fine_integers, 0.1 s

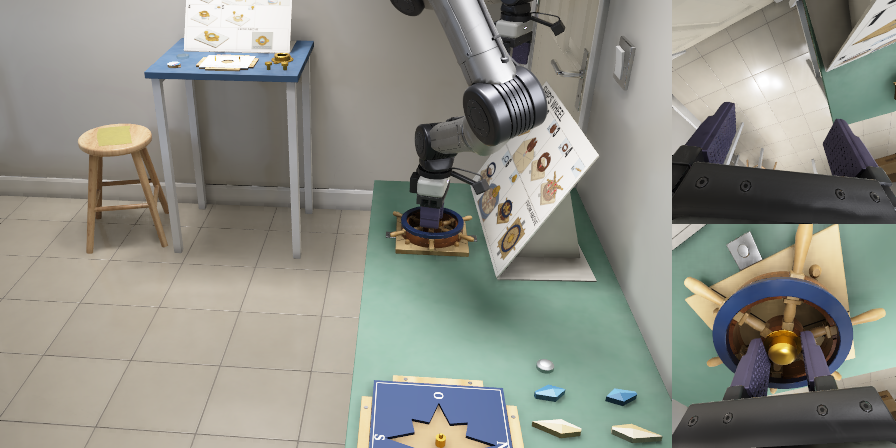R 132 -119 50, 0 0 -100, -23 -97 0, 36. L 320 240 279, 0 -1 -100, -56 -83 1, 94. Base. Camera 28 -1455 770, -6 87 -49, 100 7 0
13234,-11857,5016,-31156,3648,0,3588,31997,23953,27880,29968,-9201,2,9400,0,0,0

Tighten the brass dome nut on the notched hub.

13300,-11764,5021,-31097,-4133,18,3588,32029,24004,27897,29965,-9198,1,9400,0,-2,0
